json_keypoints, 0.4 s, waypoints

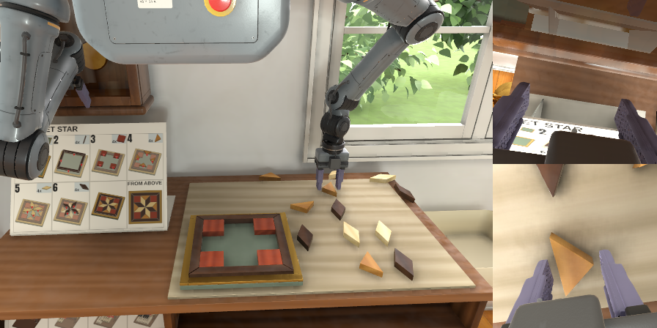R 349 -383 32, 0 0 -100, -1 100 0, 53. L 336 381 323, 56 0 -83, 0 -100 0, 94. Base. Camera -678 -65 595, 90 -5 -42, -5 -100 0
{"right": {"points": [348.6, -383.6, 152.4, 349.0, -419.7, 32.4, 348.5, -347.2, 32.5]}, "left": {"points": [268.0, 381.0, 422.5, 335.5, 323.6, 323.5, 335.6, 437.6, 323.1]}, "base": [0.0, 0.0, 0.000]}

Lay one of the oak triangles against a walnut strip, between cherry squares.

{"right": {"points": [348.3, -383.1, 150.5, 348.6, -407.8, 30.5, 348.3, -358.3, 30.5]}, "base": [-0.1, -0.1, 0.000]}
